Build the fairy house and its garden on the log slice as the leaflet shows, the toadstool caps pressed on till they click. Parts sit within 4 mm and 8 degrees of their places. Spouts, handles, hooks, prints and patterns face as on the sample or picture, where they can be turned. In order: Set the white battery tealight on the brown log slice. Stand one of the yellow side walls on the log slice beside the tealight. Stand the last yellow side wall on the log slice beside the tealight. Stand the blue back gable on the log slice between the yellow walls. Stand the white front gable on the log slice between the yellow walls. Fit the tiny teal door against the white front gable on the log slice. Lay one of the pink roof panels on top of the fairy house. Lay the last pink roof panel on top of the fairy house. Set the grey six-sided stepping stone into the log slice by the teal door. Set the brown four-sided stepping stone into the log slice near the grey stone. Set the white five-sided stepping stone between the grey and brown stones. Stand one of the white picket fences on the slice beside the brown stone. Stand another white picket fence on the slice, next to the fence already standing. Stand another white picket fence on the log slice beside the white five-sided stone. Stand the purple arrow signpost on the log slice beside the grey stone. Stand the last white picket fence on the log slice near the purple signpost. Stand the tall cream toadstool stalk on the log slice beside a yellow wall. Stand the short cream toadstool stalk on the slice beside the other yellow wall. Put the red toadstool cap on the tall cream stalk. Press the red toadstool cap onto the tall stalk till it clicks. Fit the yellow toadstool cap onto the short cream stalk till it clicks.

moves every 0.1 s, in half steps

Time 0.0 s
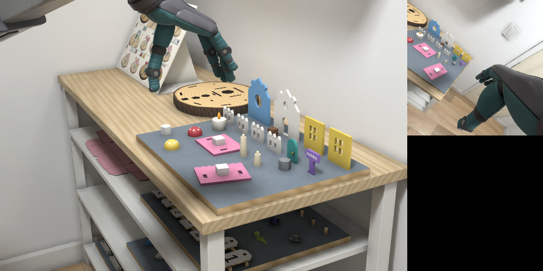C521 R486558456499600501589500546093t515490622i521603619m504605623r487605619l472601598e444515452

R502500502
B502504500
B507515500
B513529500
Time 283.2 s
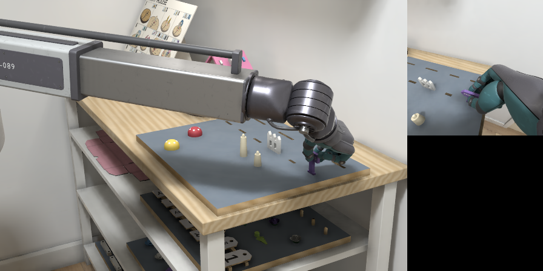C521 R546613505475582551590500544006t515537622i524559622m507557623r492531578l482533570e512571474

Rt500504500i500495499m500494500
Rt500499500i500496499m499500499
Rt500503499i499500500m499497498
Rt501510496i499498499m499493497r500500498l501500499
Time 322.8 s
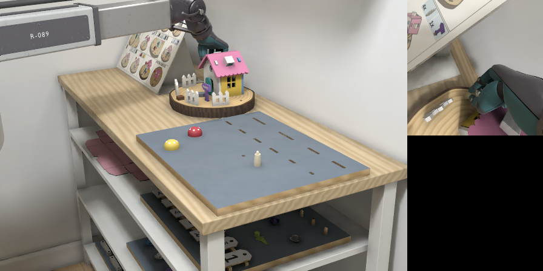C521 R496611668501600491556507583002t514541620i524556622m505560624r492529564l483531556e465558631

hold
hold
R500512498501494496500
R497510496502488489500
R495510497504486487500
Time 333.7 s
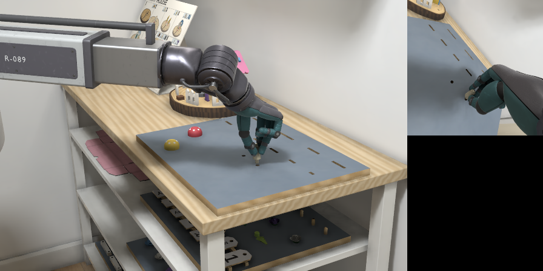C521 R518614521503600500575498566004t515538621i524562623m506552622r492529571l483530562e474563504

R501468569r500499496
R501474589
R500482600500500502500i499495499r500500497l500501499
R499484604
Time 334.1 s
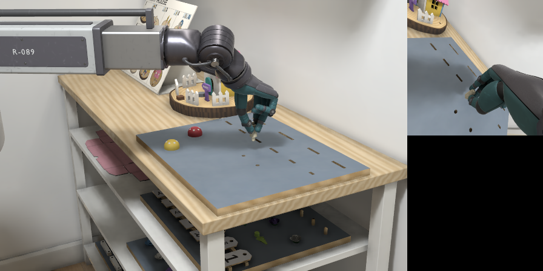C521 R518609538502600500575498566004t515538621i523562623m506552622r492529568l483531560e474558520

R499486604
R501490602500502502500r500500497
R501492602
R499492602
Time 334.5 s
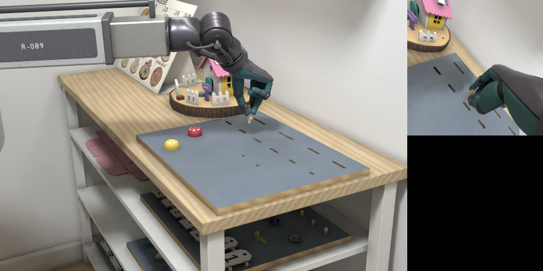C521 R518606561501600499576500565004t515538621i523562623m506552622r492529566l483531559e474556539

R499492604502500502500
R499492604
R501494602t501506498r500501498
R501496602
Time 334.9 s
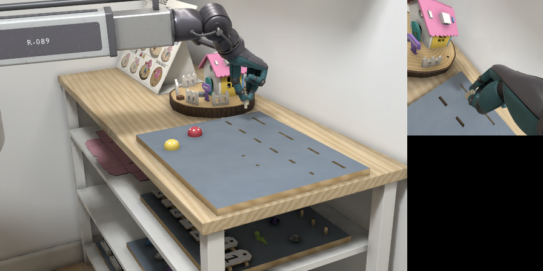C521 R517605584500600499576500565004t515538621i523562623m506552622r492529566l483531559e474554558

R499496602502500502500t500505498
R499498604
R501500604500502502500
R499504602
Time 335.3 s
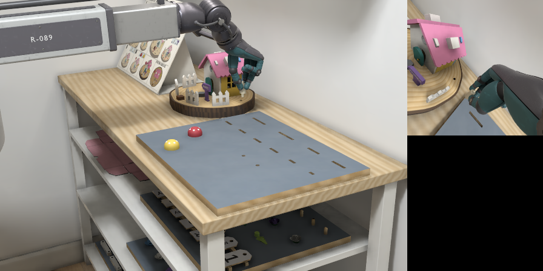C521 R517604609499600499577501564003t515538621i523562623m506552622r492530566l483531558e475554577

R498508596
R500520573
R501528549
R501526524
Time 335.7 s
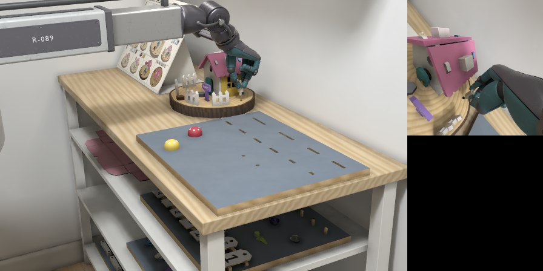C521 R516609624499600499577502564003t515538621i523562623m506552622r492530566l483531558e476557592

R501518506
R502510498
hold
hold
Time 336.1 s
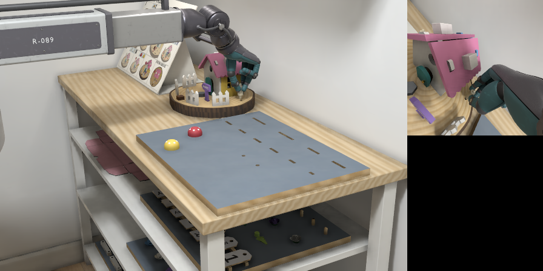C521 R516611624499600500577501564003t515538621i523562623m506552622r492530566l483531558e476559592

Rt502505499m500501500
hold
hold
R502500498
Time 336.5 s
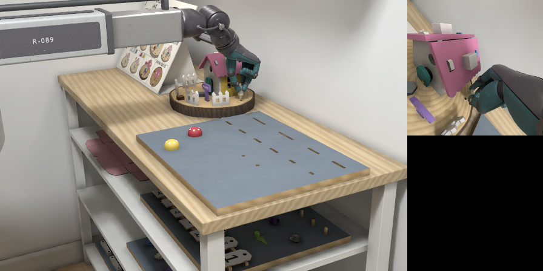C521 R516611624499600500577501564004t515539621i523562623m506552622r492530566l483531558e476559592

hold
hold
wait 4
R501500496507500503500
R502502491519500505500
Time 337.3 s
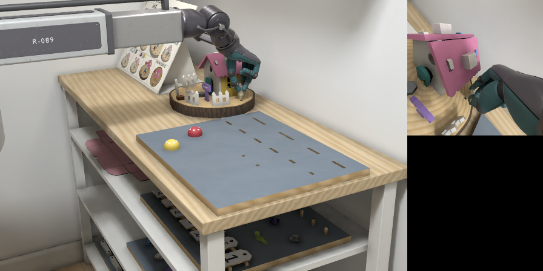C521 R516611624498600502577500564004t515539621i523562623m506552622r492530566l483531558e476559591

R504504491519500505500
R503506495511500502500
R502508498
hold
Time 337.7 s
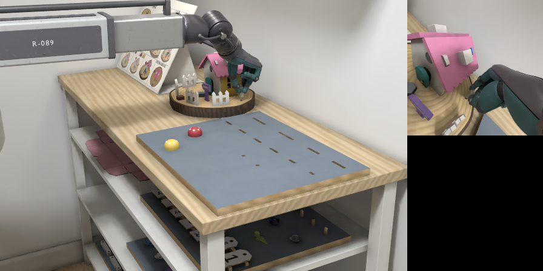C521 R517612623496599511577496564004t515539621i523562623m506552622r492530566l483531558e477562587

R502506500
R502508500
R500508500
R500510500t501506498i499493499m500500501
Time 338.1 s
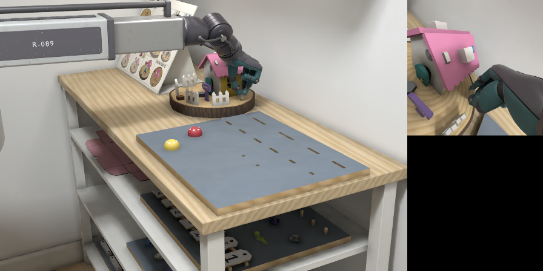C521 R517613623496599511577496564004t515539621i523562623m506552622r492530566l483531558e477563587

R502512500t501507497r499500498l501500500
R502512500t501505498i499494499m500497499
R500510500m500498499
R500508500l501500501
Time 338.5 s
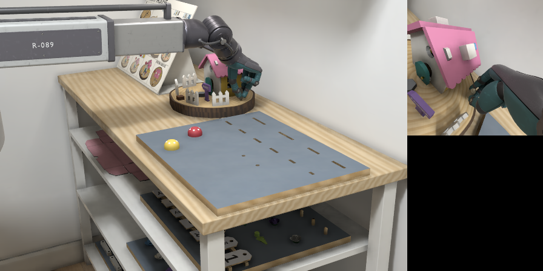C521 R517615623496599511577496564003t514539621i524562623m506551622r492529565l483531558e477565586

Rt503507498i499493499
Rt503508497m500499499r500500498l501500500
Ri499492498
R502504500502504502500t503510496m499497498
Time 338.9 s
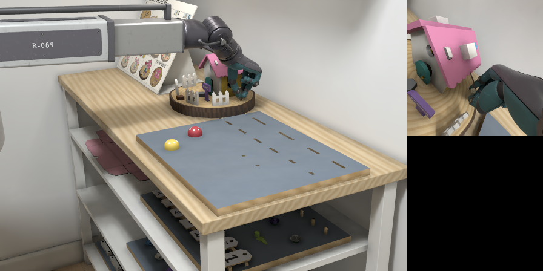C521 R517615623496599511577496564002t514539621i524562623m506550621r492529565l483531557e477565586

R502504498505510503500t503511496i499491498
R500504498507514503500
R500506498508516500500i498490497
R500506498506514501500t504510496
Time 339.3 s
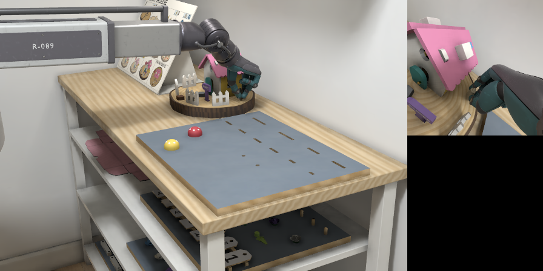C521 R516615623496598517583493555001t514540621i524562623m505549620r492529565l483531557e475566586

R500508498502512502500
R502508500500508500500
hold
hold
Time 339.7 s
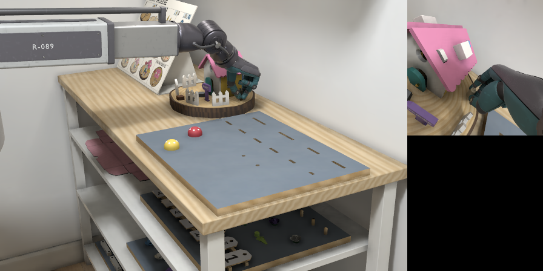C521 R516616622497598518586493551001t514540620i524563623m505549620r492529565l483531557e473567586

R502504500500498502500t504512495i498488497m500496498
R502504500501496504500t505515494i498487497m500495498
R504506499503492506500i497486497
R504508499503488506500i497486496
